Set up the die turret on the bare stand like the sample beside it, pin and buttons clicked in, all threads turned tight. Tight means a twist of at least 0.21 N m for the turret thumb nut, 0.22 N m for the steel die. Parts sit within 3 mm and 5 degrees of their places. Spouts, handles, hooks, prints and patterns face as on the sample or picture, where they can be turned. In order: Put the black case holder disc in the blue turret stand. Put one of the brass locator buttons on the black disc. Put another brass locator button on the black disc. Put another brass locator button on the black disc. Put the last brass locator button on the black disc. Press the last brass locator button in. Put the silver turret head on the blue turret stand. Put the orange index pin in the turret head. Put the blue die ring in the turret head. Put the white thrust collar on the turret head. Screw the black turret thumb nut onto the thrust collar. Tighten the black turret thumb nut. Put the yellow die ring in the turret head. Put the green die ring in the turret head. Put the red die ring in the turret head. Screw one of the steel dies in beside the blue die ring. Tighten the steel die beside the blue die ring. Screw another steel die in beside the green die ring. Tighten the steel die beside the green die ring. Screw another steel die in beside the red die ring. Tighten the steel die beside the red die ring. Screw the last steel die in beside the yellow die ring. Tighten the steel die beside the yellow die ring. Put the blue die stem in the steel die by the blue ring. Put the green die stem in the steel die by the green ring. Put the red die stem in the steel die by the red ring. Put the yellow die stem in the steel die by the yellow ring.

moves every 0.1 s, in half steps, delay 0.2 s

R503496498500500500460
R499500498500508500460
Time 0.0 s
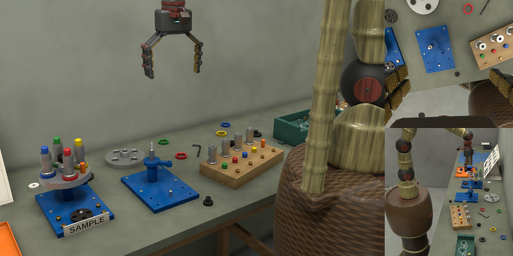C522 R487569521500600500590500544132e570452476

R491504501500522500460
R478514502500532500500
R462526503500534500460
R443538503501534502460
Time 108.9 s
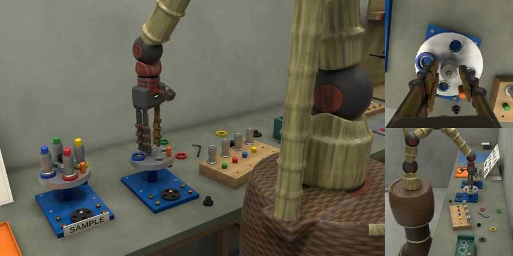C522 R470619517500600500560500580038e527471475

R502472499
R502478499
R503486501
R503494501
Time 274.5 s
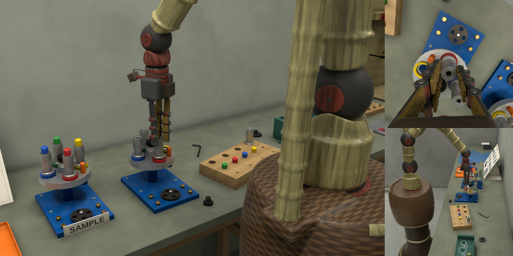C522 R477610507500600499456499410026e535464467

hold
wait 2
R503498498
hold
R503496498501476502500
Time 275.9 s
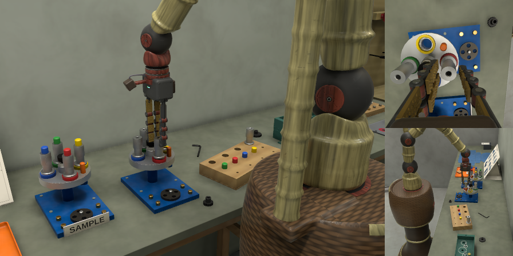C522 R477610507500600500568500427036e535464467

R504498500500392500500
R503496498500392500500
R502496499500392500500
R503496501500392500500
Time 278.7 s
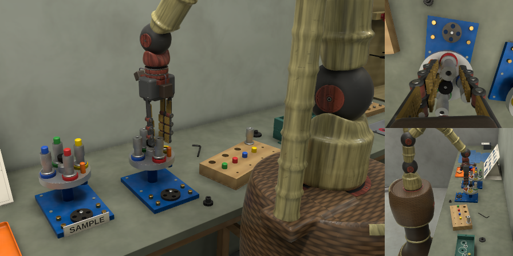C522 R476610507501600500430500429036e535464467

hold
hold
hold
hold
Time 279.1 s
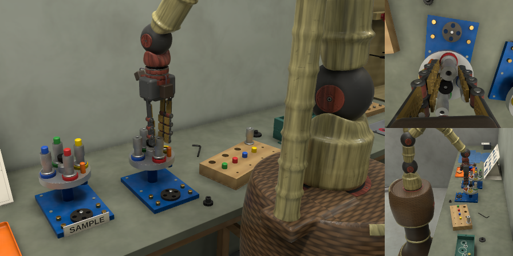C522 R476610507500600500430500428027e535464467

hold
hold
R503496498500524500500
R503496498500566500500
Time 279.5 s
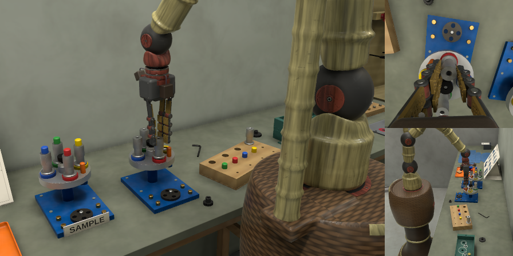C522 R477610507500600500430500428027e535464467

R503496498500598500500
R502496499500608500500
R502496499498610501500
R502496499498610501500
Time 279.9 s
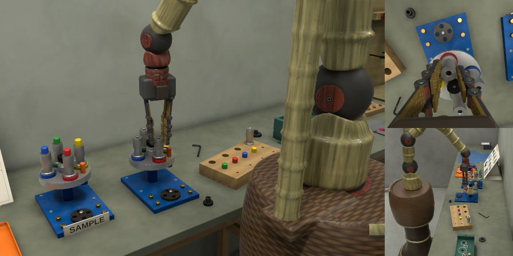C522 R477610508500600500404500471026e535464467

R502496499500610500500
R502496499500610500500
R502496499500610500500
R502496499501610502500
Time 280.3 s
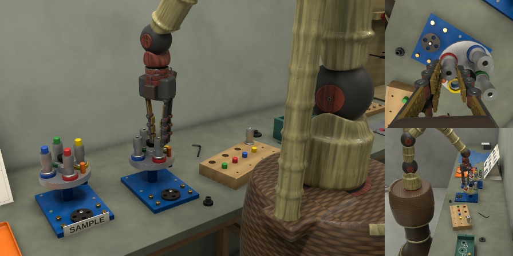C522 R477611508501600500418500557026e535464467

R502496499501610502500
R502496499501610502500
R503496501501610502500
R503496501501610502500
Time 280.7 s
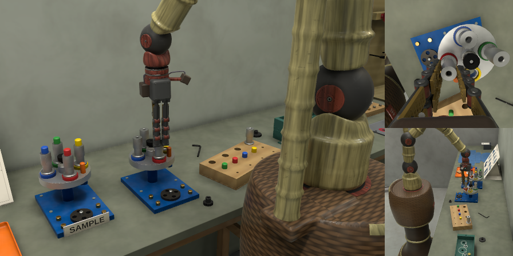C522 R477611507501600500483500599026e535464467

R503496501501608502500
R503496501501608502500
R503496501500608500500
R503496501500608500500
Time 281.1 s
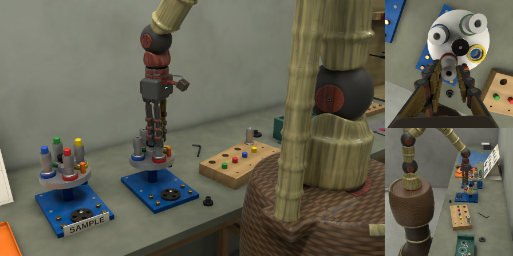C522 R477611507500600500559500581026e535464467

R503496501502608499500
R503496501502610499500
R503496501502610499500
R503496501502608499500
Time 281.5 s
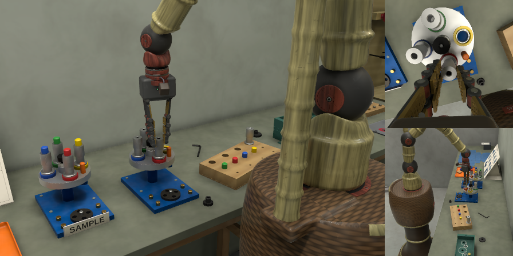C522 R477611507500600499599500515026e535464467

R503496501502608499500
R504496500500608500500
R504496500500608500500
R504496500502608499500
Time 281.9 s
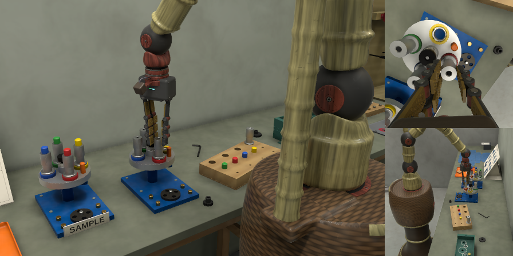C522 R477611507500600499580499440026e535464467

R504496500502608499500
R504496500500608500500
R504496500500610500500
R504496500500610500500
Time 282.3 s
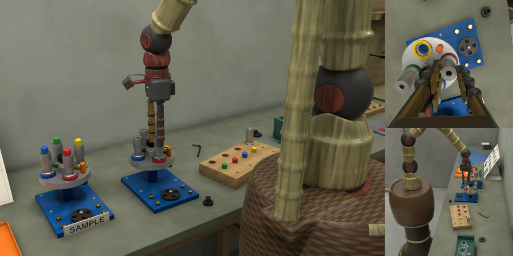C522 R476611507500600499513499401026e535464467

R504496500500584500500
R503496498500542500500
hold
hold
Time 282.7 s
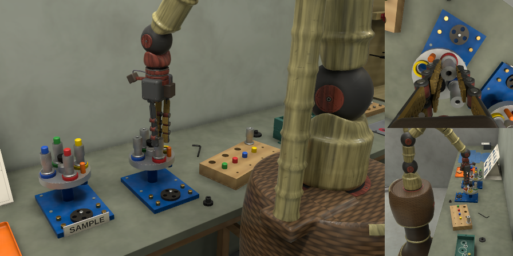C522 R476611507500600500456499410026e535464467

R503496498500500500510
hold
hold
hold
hold
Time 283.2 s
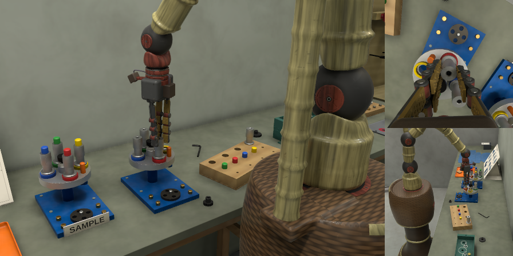C522 R477611507500600500456499410029e535464467

hold
R503498501500492500500
R503498501500456500500
R503496501500416500500
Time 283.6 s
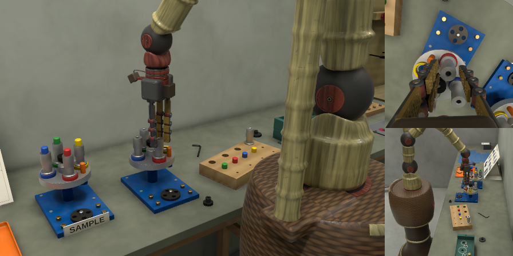C522 R477611507500600500458500409036e535464467

R504496500500396500500
R503496498500392500500
R503496498500392500500
R503496501500392500500
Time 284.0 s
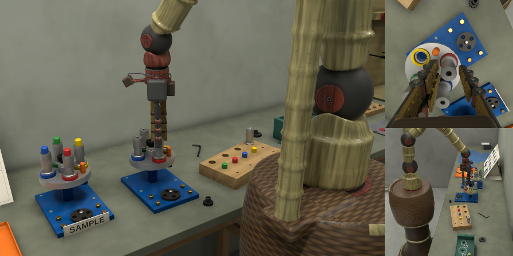C522 R477611507500600500525499403036e535464467

R503498501500392500500
R503498501500392500500
R503496501500392500500
R504496500500392500500
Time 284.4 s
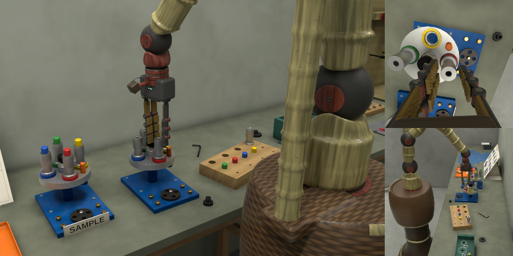C522 R477611507501600500586499450036e535464467

R504496500500390500500
R504498500500390500500
R503496501500392500500
R503498501500392500500
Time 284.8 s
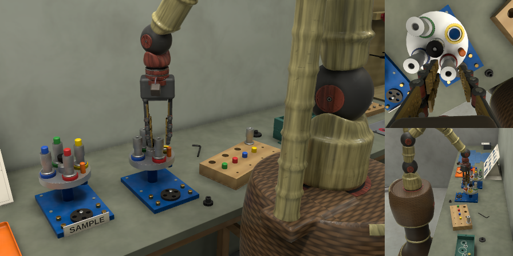C522 R477611507500600500599500517036e535464467

R502496499500392500500
R502498499499392498500
R502496499499392498500
R503496501500392500500
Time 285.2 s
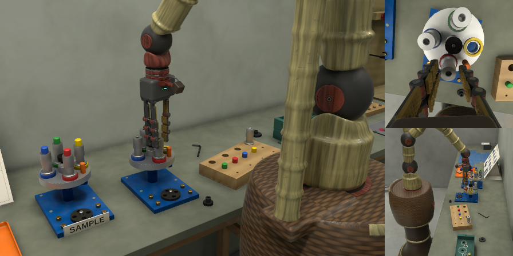C522 R477611507501600500549500587036e535464467

R503496501501392502500
R504496500500392500500
R503498498500392500500
R502498499500390500500
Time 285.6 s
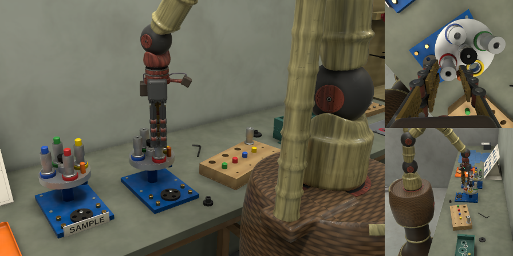C522 R477611508500600500472500596036e535464467

R502498499500390500500
R502496499500392500500
R502496499500392500500
R503496501500392500500
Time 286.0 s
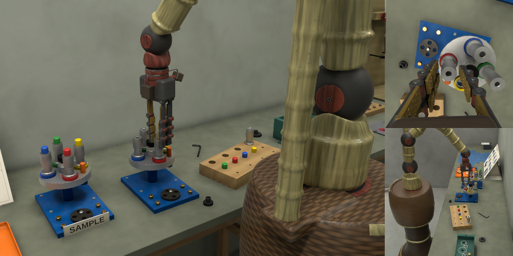C522 R477611507500600500412500547036e535464467

R503496501500392500500
R503496498500392500500
R503496498500392500500
R503496498500398500500
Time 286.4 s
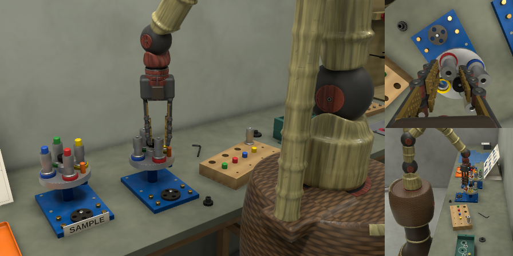C522 R477611507500600500405500470036e535464467

R503498501500436500500
R503498501500476500500
hold
hold
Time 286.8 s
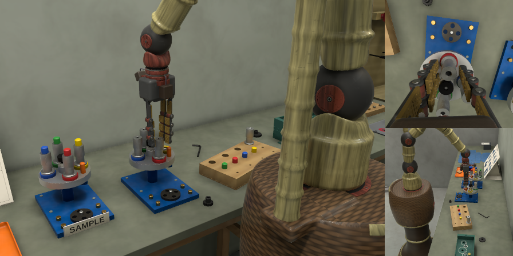C522 R477611507500600500430500429036e535464467

hold
hold
R503496498
hold
R503496498
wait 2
R503496501498500501464
hold
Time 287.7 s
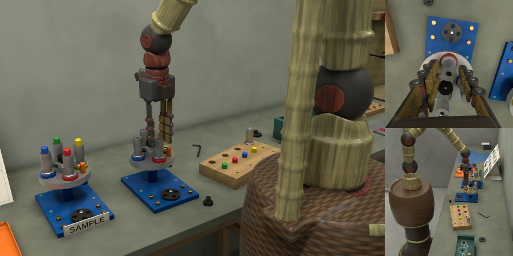C522 R477611507500600500430500429037e535464467

R502498499500500500500
R503498498
hold
hold
